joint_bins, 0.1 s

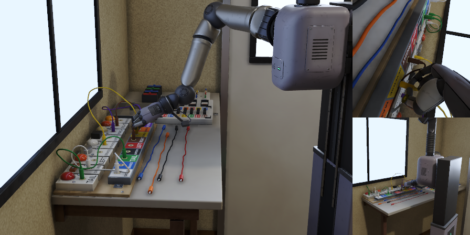R joints 110 65 13 108 -41 43 -90, 485 -338 45, 58 -50 -64, 71 70 10, 0, tips 13 32 90, 15 50 92, 5 37 53, -8 36 48. Torso joints 828. Base. Camera 586 1248 543, -14 -95 -28, -99 15 0

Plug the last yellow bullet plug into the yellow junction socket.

124 128 130 127 124 130 132 0 128 128 128 128 128 128 128 128 128 128 128 128 128 128 128 128
